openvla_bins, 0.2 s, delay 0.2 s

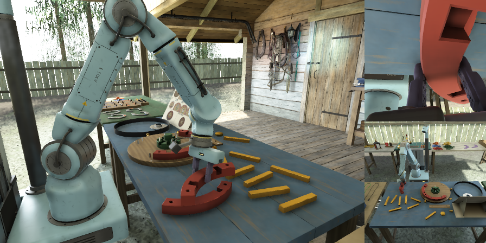R 44 159 675, -12 99 10, 73 16 -67, 37. Base. Camera 413, -3 -97 -25

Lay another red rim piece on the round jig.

102 117 159 127 100 121 97 128 128 128
